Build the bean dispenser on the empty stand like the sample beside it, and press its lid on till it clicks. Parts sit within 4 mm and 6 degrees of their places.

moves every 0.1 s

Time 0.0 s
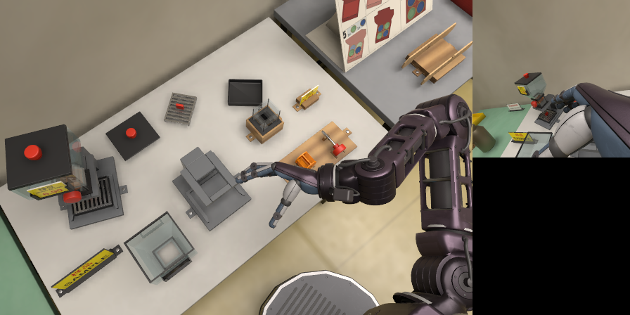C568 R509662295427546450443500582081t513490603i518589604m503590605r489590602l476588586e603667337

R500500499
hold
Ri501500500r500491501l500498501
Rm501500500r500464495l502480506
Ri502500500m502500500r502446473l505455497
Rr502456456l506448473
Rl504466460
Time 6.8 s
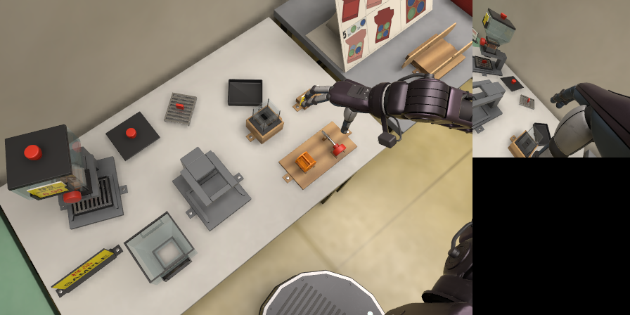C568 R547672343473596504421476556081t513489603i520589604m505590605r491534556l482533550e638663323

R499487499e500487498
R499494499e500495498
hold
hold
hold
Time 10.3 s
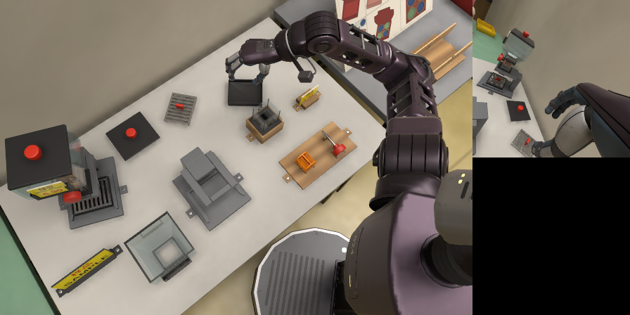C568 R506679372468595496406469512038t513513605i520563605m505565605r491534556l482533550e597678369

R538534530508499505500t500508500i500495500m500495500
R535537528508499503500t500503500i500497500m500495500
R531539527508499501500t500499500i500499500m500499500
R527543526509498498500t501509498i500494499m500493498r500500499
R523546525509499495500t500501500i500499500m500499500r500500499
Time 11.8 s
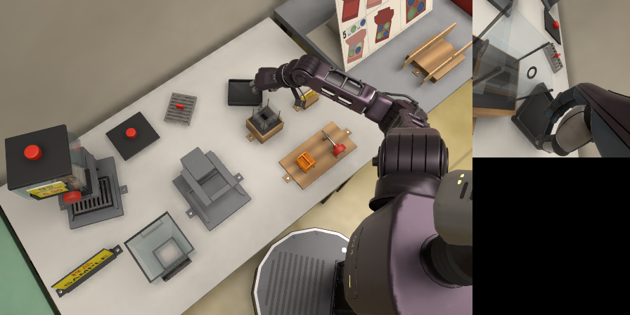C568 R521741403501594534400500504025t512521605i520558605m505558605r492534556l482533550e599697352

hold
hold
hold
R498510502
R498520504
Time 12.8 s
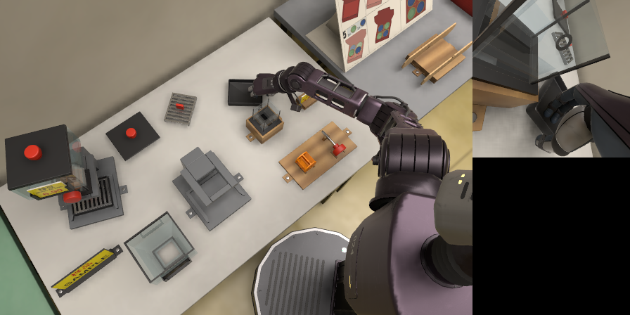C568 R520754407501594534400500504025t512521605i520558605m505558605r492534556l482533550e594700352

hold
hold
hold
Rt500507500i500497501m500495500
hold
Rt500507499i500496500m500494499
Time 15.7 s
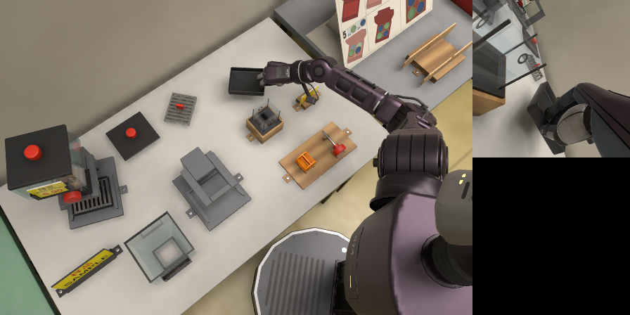C568 R522738408469589532405469495000t512535604i520546605m504546605r492535548l482535543e603697350

R514447500500484502500i498491496r500501499
R517449491500484501500
R517459482500486500500
R514470477500489500500
R513479471499490500500
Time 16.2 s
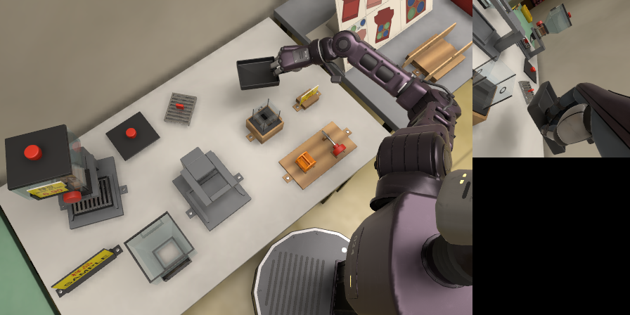C568 R530718402461589525409468473000t512535604i519546605m504546605r492536547l482535543e613688352

R514485462499490500500
R515490452499489500500
R514495446500488500500
R512501442500488500500
R510507442500489500500
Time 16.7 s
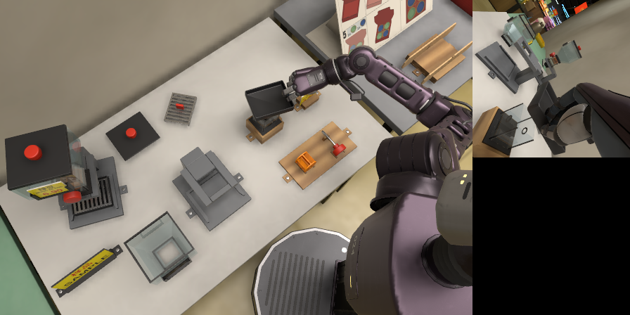C568 R537715378458589517416468457000t512535604i519546605m504546605r492536547l482535543e623687342

R507511442499490500500e517503469
R505514442499491501500e515503470
R503516443499492500500e513503469
R502518443499493500500e510505468
R499519444500494500500
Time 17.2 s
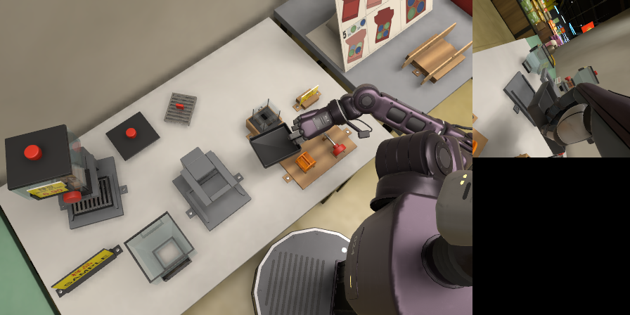C568 R539721353455589511422467447000t512535604i519546605m504546605r492536547l482535543e630689326

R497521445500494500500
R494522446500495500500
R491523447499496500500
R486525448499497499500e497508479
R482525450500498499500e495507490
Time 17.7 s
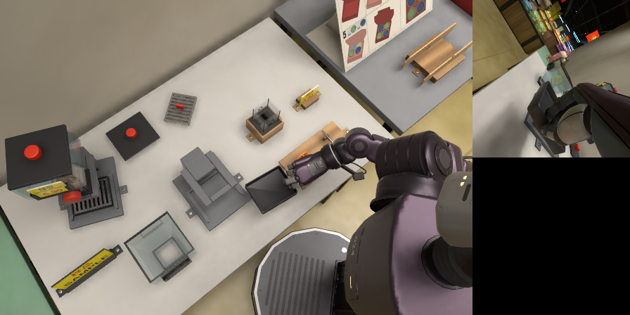C568 R535733324455589508426468441000t512535604i519546605m504546605r492536547l482535543e630693311

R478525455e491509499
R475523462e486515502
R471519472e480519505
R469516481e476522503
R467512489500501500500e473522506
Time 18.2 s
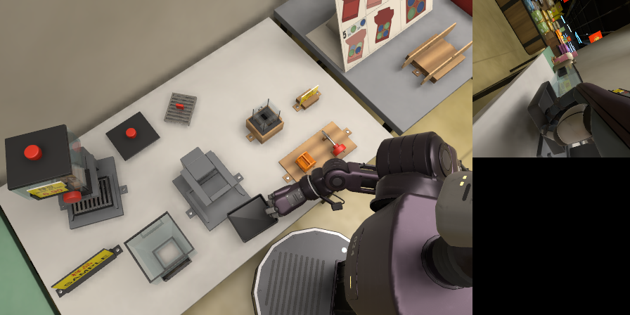C568 R522743310455589508426468441000t512535604i519546605m504546605r492536547l482535543e623700311

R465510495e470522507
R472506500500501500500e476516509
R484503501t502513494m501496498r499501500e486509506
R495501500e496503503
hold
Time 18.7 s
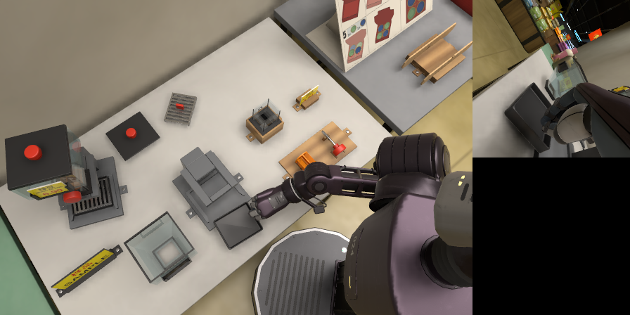C568 R513745310455589509425468442000t513539603i519544604m505542603r491536547l482535543e614707314

hold
hold
R498502502499504503500i499493497
R496504504497507506500t501509496i499495498m499498499r500500499l500501499
R494507506496508508500t500499500i501499500m499502501r500501498
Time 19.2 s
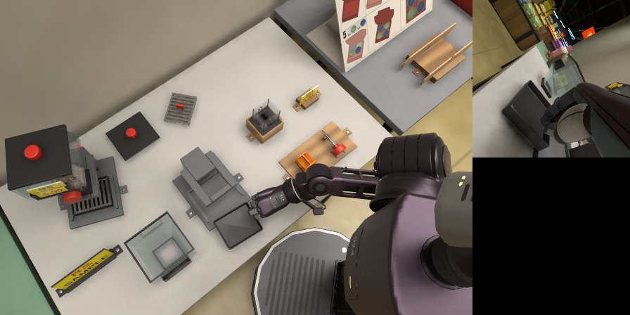C568 R512746311451587509424463447000t513539603i519545605m505542603r491536547l481536542e615707313

R493508508497506506500t499498500i501500500m499503501r500500501l500500501
R491508512m500502501r500499503l501499502
R489506514500501501500l501498503
R487504514t499501500i499499500r500499503
R488503514l500499502
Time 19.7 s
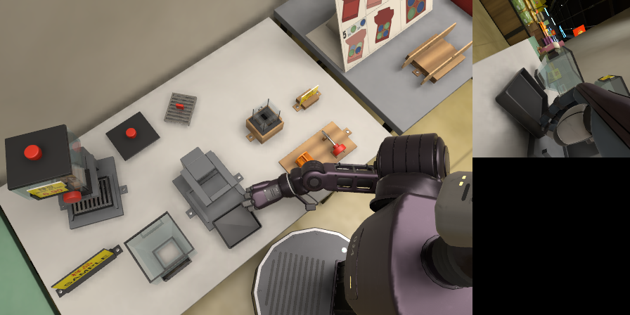C568 R507749317448585510424458451000t513538602i520546605m505545605r491535550l482534545e612708318

R489503513t500505499i499496499m500497499
R491504511t500505498i499495498m500496498
R494504506t500503499i499496499m500497499
Rt501503499i499496498
Rt501503499m500497498
Rt501505498i499495498m500496498r500500499l501500499
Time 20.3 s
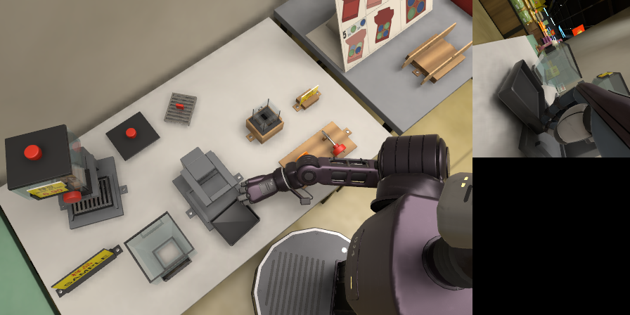C568 R505749320447585509424458451000t513541602i520546605m505545604r491535550l482534546e609708322

hold
R501499499t500503499i499497499m500497499
R506491497t500499500i500499500m500499500r500500501l500500501
R510483496500501500500t500497500i500502500m500502500r500500501
R513478494498502499500t499488501i500510500m500510500r500500502
R512481495495505499500t499484502i500512500m500513500l500499502
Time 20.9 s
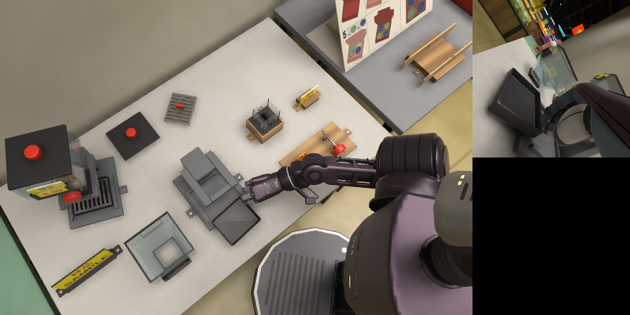C568 R508744319448585509423458452000t513537602i520549605m505547604r491535551l482534546e613707319

R508487498492509497500t500485502r500500502l501499502
R505492500490511497500t500490501l501499502e505500480
R502494500490511496500t500494501i499502500r500500502e502500485
R501496500493509497500l500500501e502499493
Rt500498500l500500501e500500497
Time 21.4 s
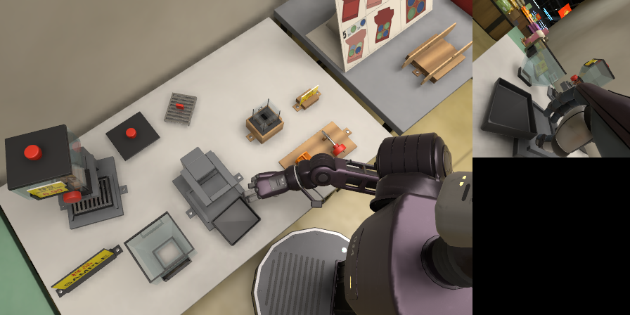C568 R511739319453588505415457471025t512521605i520559605m505558605r492535553l482532549e615706311

Rr500500501l500500501
hold
hold
Rr500499501
R499500499
hold
R498500499
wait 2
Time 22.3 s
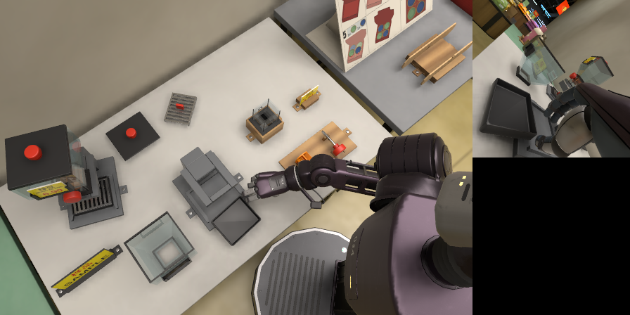C568 R511739319454589505414457472026t513520604i520559605m505558605r492534555l482532549e615707311

hold
B500501499
B499509494
B497523485
R499499497500500500500 B495539475
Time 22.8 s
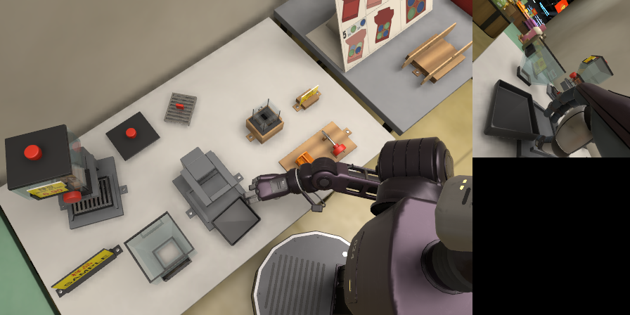C568 R512740316454589506413457475026t512520604i520559605m505558605r492534555l482532549e616707307

B494551467
B493558463
B493557463
B494551467
B496539474
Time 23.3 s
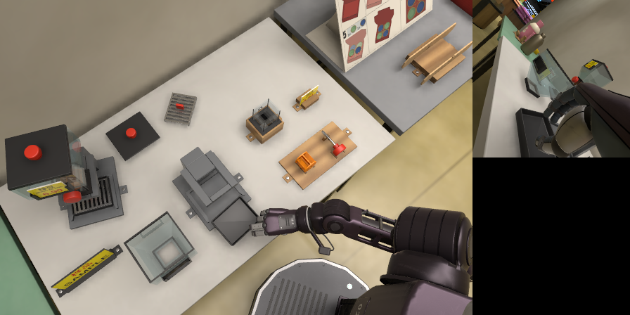C568 R516739295455588512411457486026t513520604i520559605m505558605r492534555l482532549e618707275

B497523484
hold
hold
hold
hold
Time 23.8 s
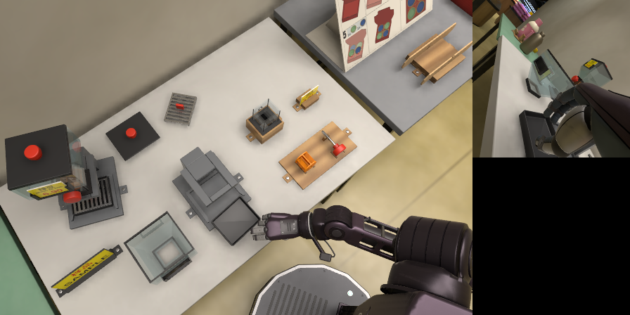C568 R516739294455589512411456487026t513520604i520559605m505558605r492534555l482532549e618707268

hold
hold
hold
hold
Re503498509
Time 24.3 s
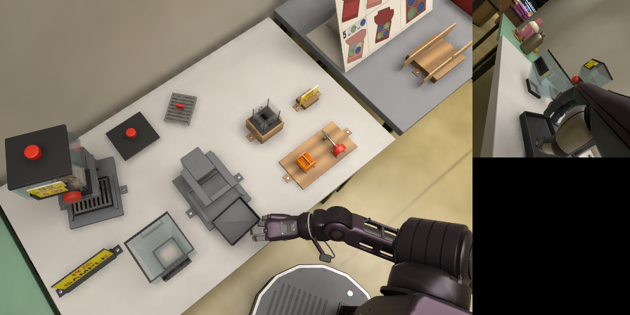C568 R516739293455589512411457487026t513520604i520559605m505558605r492534555l482532549e617707268

Re509493526
Re511488540
Re510486544
Re506486542
Re503487538
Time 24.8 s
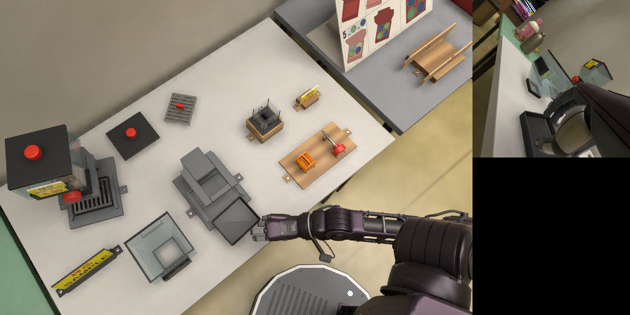C568 R516739293455589513411457487026t513520604i520559605m505558605r492534555l482532549e621702284

Re501487535
Re499488532
Re497488530
Re496488529
Re495488528
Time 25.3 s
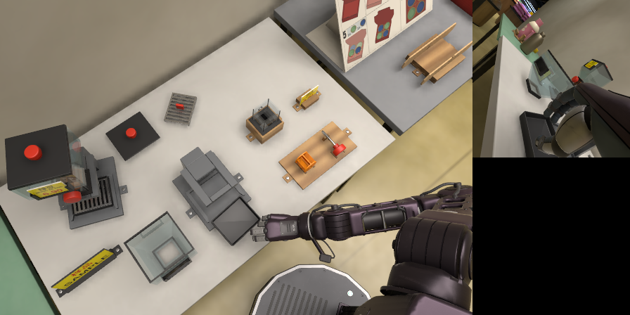C568 R516739293455588513411457487026t513520604i520559605m505558605r492534555l482532549e621696299

R499500500497503500500
R498500501495507499500e498502500
R496501502492511499500
R496501502490514498500
R496501503488516498500
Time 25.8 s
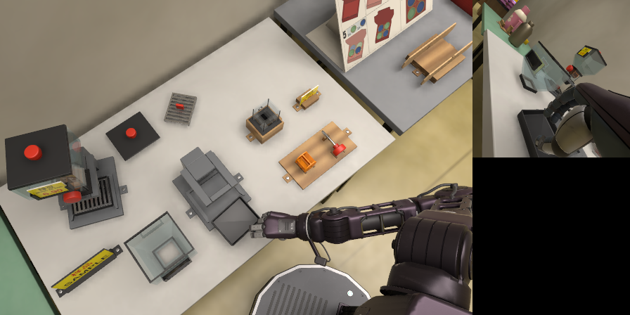C568 R515739294458590509410458506026t513520604i520559605m505558605r492534555l482532549e620697299

R496501503488516498500
R495502503488516498500
R495502503489516498500
R496501503488516498500
R496501504489516498500
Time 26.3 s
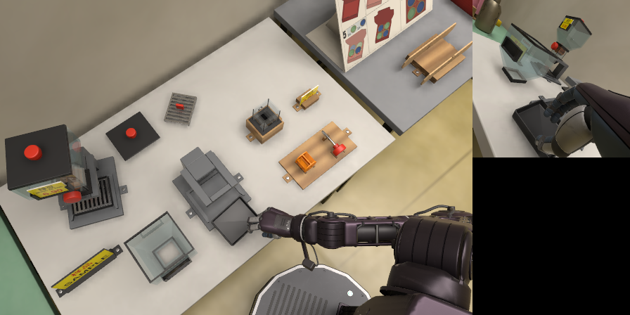C568 R514740296462593501414465538026t513520604i520559605m505558605r492534555l482532549e618704288

R496501504488516498500
R496502503489516498500
R496501503489516498500
R496501503489516498500
R496501503489515499500
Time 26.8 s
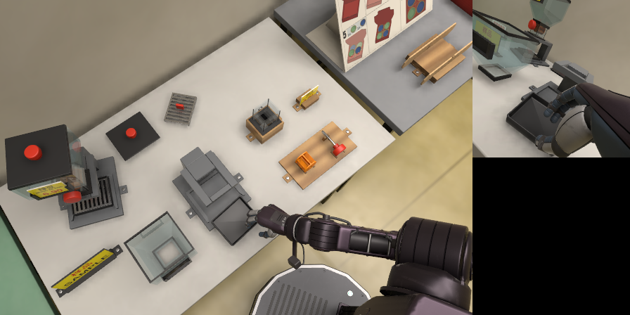C568 R512741297464593492428477565026t513520604i520559605m505558605r492534555l482532549e613709277

R496502502490514499500e489507489
R497501501494509499500e493504497
hold
hold
R500500500500500500500
hold
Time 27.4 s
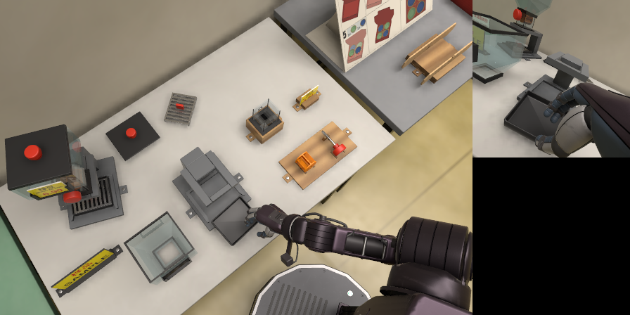C568 R512741298464593489435483574026t513520604i520559605m505558605r492534555l482532549e610711274

hold
R499500499
R499501499
R496509498501500500500
R493519497502499500500
R490525497502499500500
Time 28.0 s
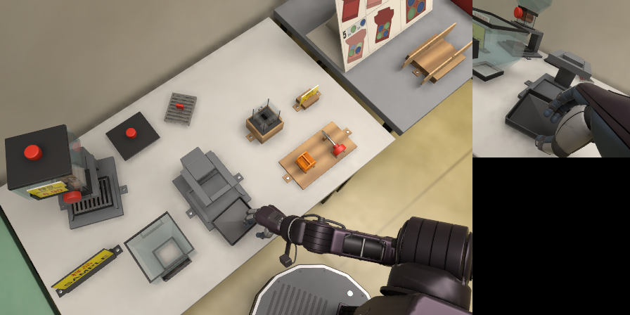C568 R511744297464593490435482573026t513520604i520559605m505558605r492534555l482532549e609712273

R490526497e491504498
R491523497501500500500e492503503
R493519498e494502506
R495511499e496501504
Re498501502
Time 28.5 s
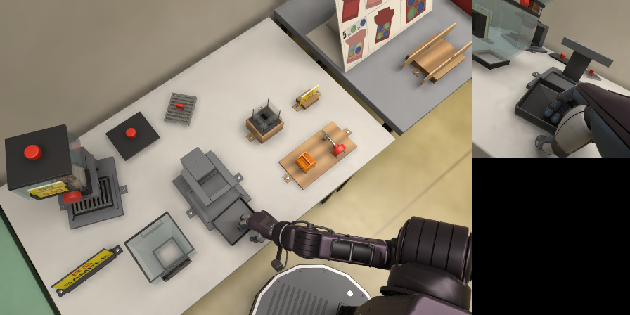C568 R507754297464593492434481573026t513520604i520559605m505558604r492534555l482532549e605713274

Rm500501501
hold
hold
Rt500504500i500495500m500497501
hold
Rt500504500i500495500m500496501
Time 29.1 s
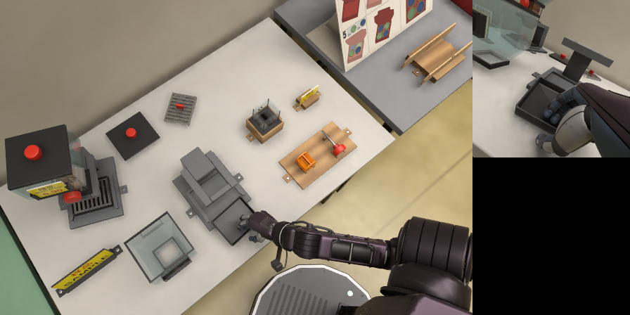C568 R507754297463593492434480573021t513522604i520555605m505556605r492534555l482532549e605713274

Rt500504500i500495500m500496500
Ri500495500m500496500
Rt500503500i500495500m500496500
Rt500504500i500495500m500496501
Rt500504500i500495500m500496501
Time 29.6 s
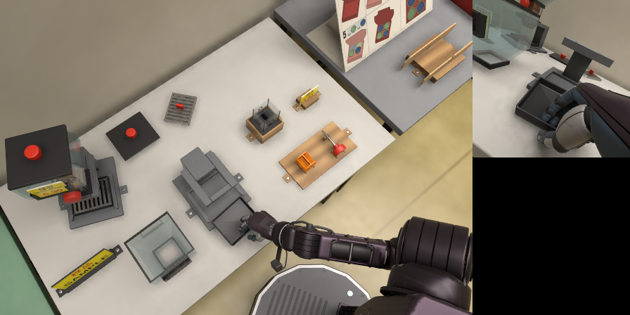C568 R507754297463593492434481573010t513527604i520548606m505551605r492534555l482532549e605713274

Rt500504500i500494500m500496501
Rt500504500i500497500m500495500
Rt500504500i500499499m500495500
Rt500504500m500496500
Rt500502499i500496499m500499500
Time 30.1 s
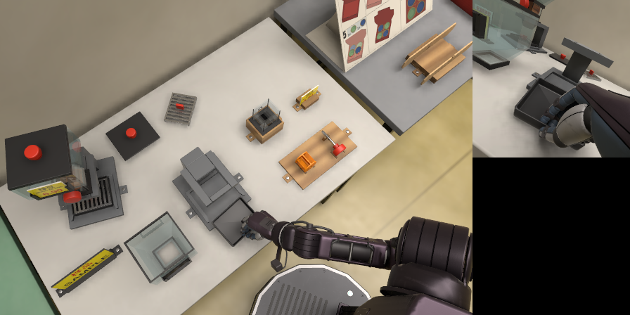C568 R507754297463593492434480573001t513532605i520545606m505545605r492534555l482532549e605713274

Rt501509496i499493498m499497498r500500499l500501499
Rt501515494i498490497m499494497r500500497l501501498
Rt502517493i497490496m499493496
Rl501500498
Rr500500498l500500498
R500497499502502502500r500500498e503499495
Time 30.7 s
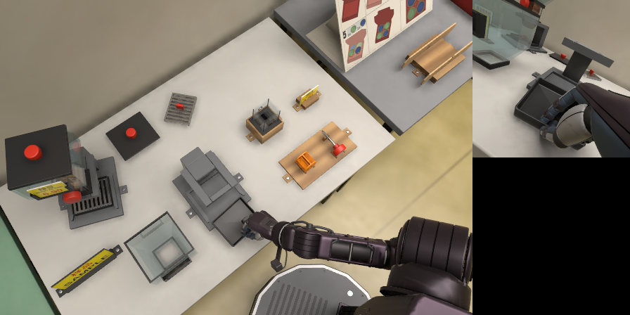C568 R507754297463593492434481573000t513533604i520544606m505544604r492534552l482533547e605713274

R501492499505504505500r500500498l500500498e505498489
R501486498508507509500t502514494m500495497r500500498e507497481
R501483497509508510500t501511496i498493497m500496498r500500498l500501498e506497477
R501482499507508509500t501510496r500501498e505497481
R502483502503507507500t502512496i498492497m500494498r500501498e505497491
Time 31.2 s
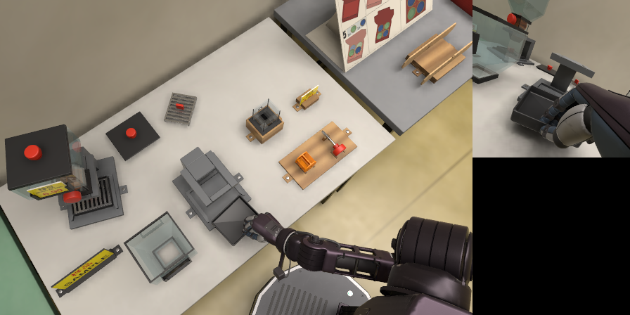C568 R507748297452588506445465576000t513533604i520544606m505545605r492534549l482534544e608712266

R503487503498506503500t502514495i497490496m500493497l500501499e504498507
R503492502493505498500t502515494m499492496r500501499e502499520
R500497496492505494500i497489496e496502522
R497501490492504491500e490505516
R497503489495503493500i498489495r499501499e490505508
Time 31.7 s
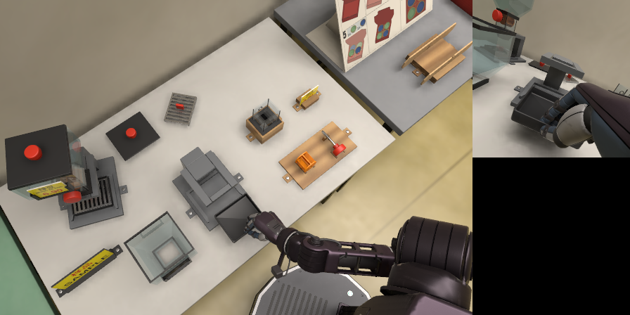C568 R508745296456590502451474583000t512534604i520544606m504545605r492535548l482535543e607712272

R498501493e495502503
Re499500501
hold
hold
hold
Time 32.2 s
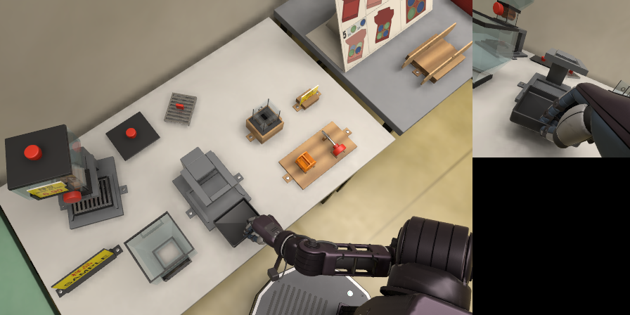C568 R508745294458591501452477585000t512533604i521543605m504545605r491536547l482535543e606713273

hold
R500501500
R500501501
hold
hold
hold
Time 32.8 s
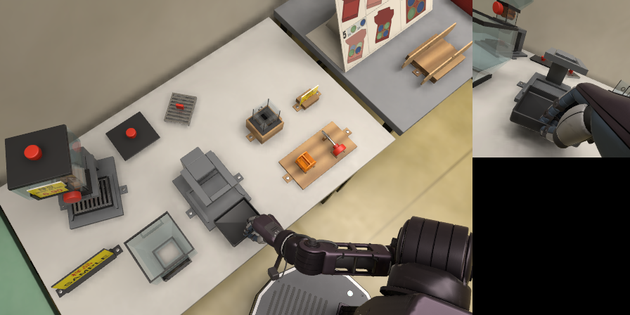C568 R508745295458591501452477585000t512533604i521543605m504545605r491536547l482535543e606713273

R495505503505502501500
R490511506508503501500e491504496
R487513510507502501500e488505503
R487511514t502512495m501493496e488504511
R487507516t502510497i497491497m501494497e488504512
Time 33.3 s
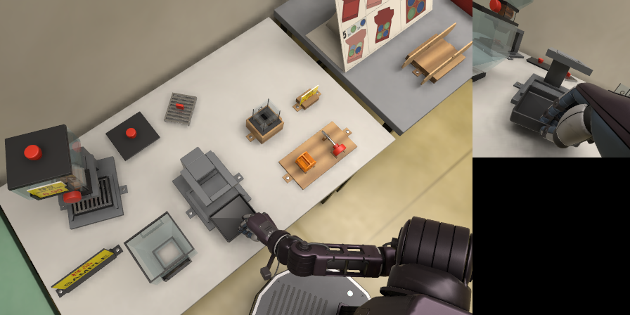C568 R504749299457590509454470584000t512533604i521543605m504545605r491536547l482535543e602715274

R487503516e487504513
R488502514m499495497e488503512
R490503511t502511496
R494502507
hold
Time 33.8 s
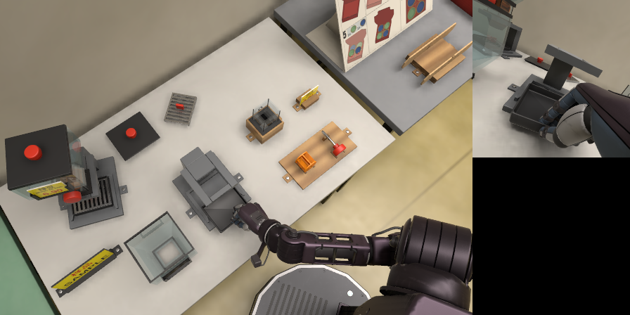C568 R499751305457590509454470584000t513532604i521542606m505545605r491536547l482535543e597716278

hold
hold
R499500499
Rt502509497i497494497m500496498
Rt501503499i499498499m500499499
Rt500499500i500501500m500501500
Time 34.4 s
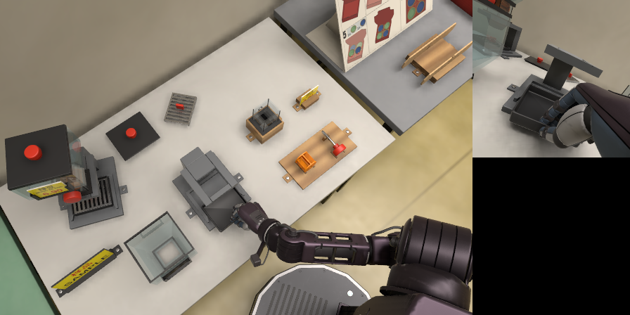C568 R499751306457590509454470584000t513532604i520543606m505545605r491536547l482535543e597716279

Rt500497500i501503500m500503500
Rt500495500i500504500m500505500
Rt500485500i500518500m500514500r500499504l501498502
Rt500488500i500516499m500512500r500499503l501498503
Rt500493500i499511499r500498506l500499505
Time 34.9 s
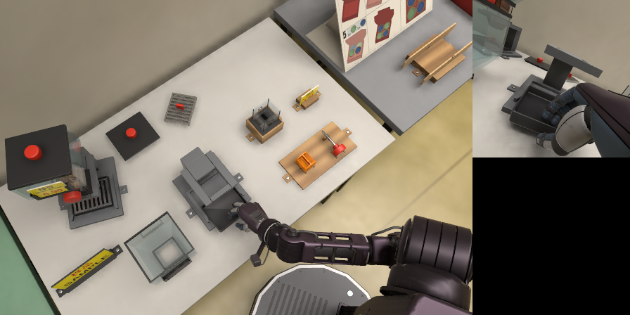C568 R499751306457590509454470584024t512520604i521557606m505557605r491535550l482533545e597716279

Rr500500503l500500504
Ri499500500r500501503l500499502
R501498499r500500502l501499502
R505490497l500500501
R510481496m501500500l500500501
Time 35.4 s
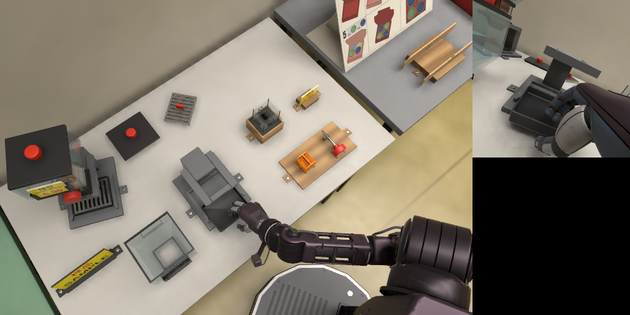C568 R500750305457590509454470584028t513519604i520560605m505559605r491534554l482532549e597716278

R516475499500501502500r500500501
R520476504499502504500
R521482513498503507500r500499501l501500501
R519489522498503509500e525487510
R515495534497505511500e520488513
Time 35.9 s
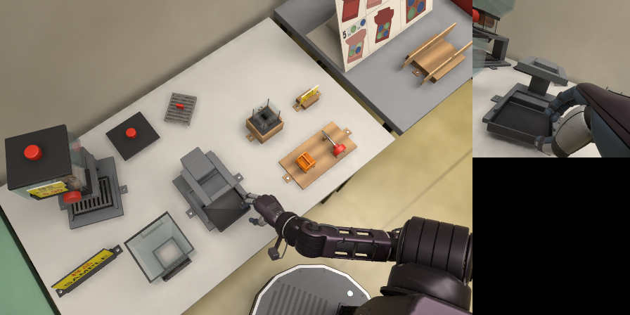C568 R509740309450586509459468586028t513519604i520560605m506559605r491534555l482532550e608711280

R510497544496507512500e512491514
R501499551495509513500e499497513
R491501554495510513500e486504514
R482502554495512512500e474509515
R476502552494512510500e465512515
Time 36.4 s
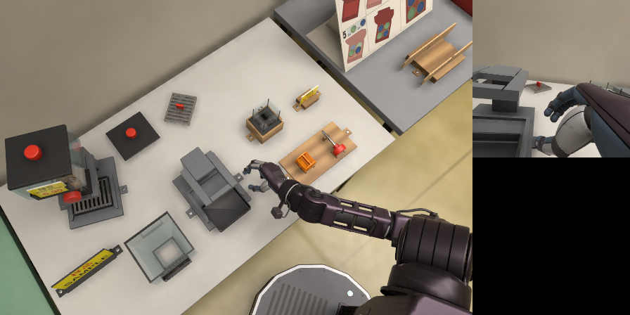C568 R508739333434575511479469593028t513519604i520560605m506559605r491533556l482532550e606711287

R471502549493513509500e458511516
R468502548492513508500
R465502547491514507500
R464502545490514505500
R463501543488514504500
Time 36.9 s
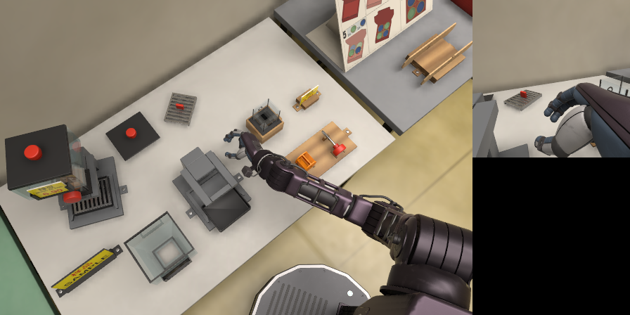C568 R492740357428567516504481598028t513519604i520560605m506559605r491533556l482532550e583715296

R462501541487513504500
R466500536488511503500
R473500528490509501500e458487519
R485499515494506500500
R494499505
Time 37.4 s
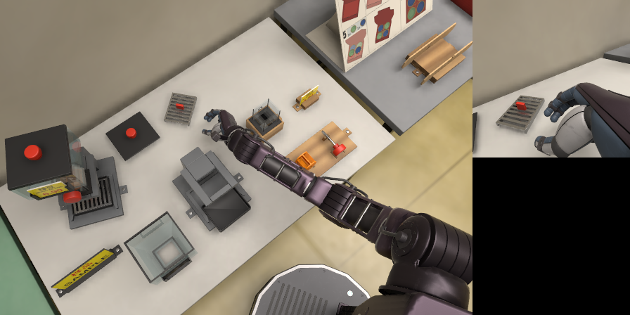C568 R478741374427567516521500598028t513519604i520560605m506559605r491533556l482532550e561710304

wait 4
R501499499
hold
hold
hold
B501499500
